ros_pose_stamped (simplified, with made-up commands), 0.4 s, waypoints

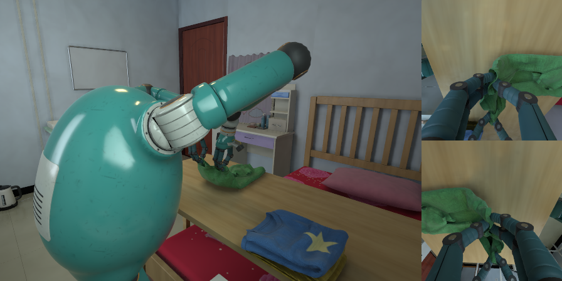R 374 -42 942, 4 22 -98, -100 -6 -5, 0, tips 0 -12 146, 12 4 147, -12 2 147. L 366 83 942, 5 -20 -98, 100 6 4, 0, tips 0 8 146, 12 -3 146, -12 -5 148. Base. Camera -276 -666 1273, 66 71 -24, 73 -68 1
right_pose: {position: {x: 0.3742, y: -0.0417, z: 0.9418}, orientation: {x: -0.725, y: 0.679, z: 0.061, w: 0.092}}
right_gripper: {position: 0.0000}
right_thumb: {thumb_x: 0.0000, thumb_y: -0.0123, thumb_z: 0.1456}
right_index: {index_x: 0.0115, index_y: 0.0045, index_z: 0.1466}
right_middle: {middle_x: -0.0115, middle_y: 0.0021, middle_z: 0.1472}
left_pose: {position: {x: 0.3657, y: 0.0829, z: 0.9417}, orientation: {x: 0.681, y: 0.724, z: -0.057, w: 0.090}}
left_gripper: {position: 0.0000}
left_thumb: {thumb_x: 0.0000, thumb_y: 0.0083, thumb_z: 0.1457}
left_index: {index_x: 0.0115, index_y: -0.0034, index_z: 0.1459}
left_middle: {middle_x: -0.0115, middle_y: -0.0047, middle_z: 0.1476}
base: {forward: 0.0000, left: 0.0000, turn_left: 0.000}

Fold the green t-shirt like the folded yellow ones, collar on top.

right_pose: {position: {x: 0.3820, y: -0.0417, z: 0.9466}, orientation: {x: -0.725, y: 0.679, z: 0.061, w: 0.092}}
right_thumb: {thumb_x: 0.0000, thumb_y: -0.0030, thumb_z: 0.1415}
right_index: {index_x: 0.0115, index_y: -0.0019, index_z: 0.1436}
right_middle: {middle_x: -0.0115, middle_y: -0.0060, middle_z: 0.1432}
left_pose: {position: {x: 0.3744, y: 0.0830, z: 0.9466}, orientation: {x: 0.682, y: 0.724, z: -0.051, w: 0.093}}
left_thumb: {thumb_x: 0.0000, thumb_y: 0.0000, thumb_z: 0.1422}
left_index: {index_x: 0.0115, index_y: 0.0009, index_z: 0.1446}
left_middle: {middle_x: -0.0115, middle_y: 0.0043, middle_z: 0.1442}
base: {forward: -0.0001, left: 0.0000, turn_left: 0.000}
